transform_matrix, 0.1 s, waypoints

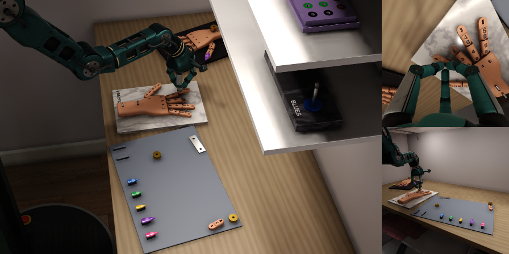R 553 230 60, 0 0 -100, -97 -25 0, 6, tips 0 -12 152, 9 5 153, -10 6 152. Base. Camera 336 -1238 1389, 12 69 -72, 99 -16 0
matrix: 0.254 -0.967 -0.003 0.553 -0.967 -0.254 -0.002 0.230 0.001 0.003 -1.000 0.060; gripper: 0.006; thumb: 0.000 -0.012 0.152; index: 0.009 0.005 0.153; middle: -0.010 0.006 0.152
base: 0.000 0.000 0.000

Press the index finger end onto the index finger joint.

matrix: 0.254 -0.967 -0.003 0.553 -0.967 -0.254 -0.002 0.230 0.001 0.004 -1.000 0.060; gripper: 0.000; thumb: 0.000 -0.008 0.152; index: 0.004 0.002 0.153; middle: -0.006 0.004 0.152
